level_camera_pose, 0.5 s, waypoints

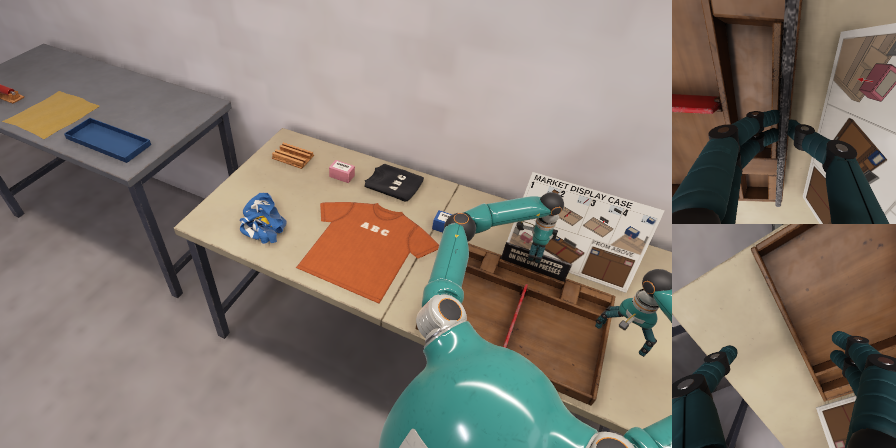R 784 1206 752, 0 100 -1, -63 1 78, 105, tips 0 -62 146, 12 60 147, -12 61 146. L 664 1273 1109, 6 100 -3, 47 -1 88, 2, tips 0 8 145, 12 -11 146, -12 -11 146. Base. Camera 2176, -1 71 71, 100 1 0
R696802438500600499437501578105t500500500i500500500m500500500 L666818527506600497547499588002t500500500i500500500m500500500 B500500500

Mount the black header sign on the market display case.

L666819527506600497547499588000t500501500
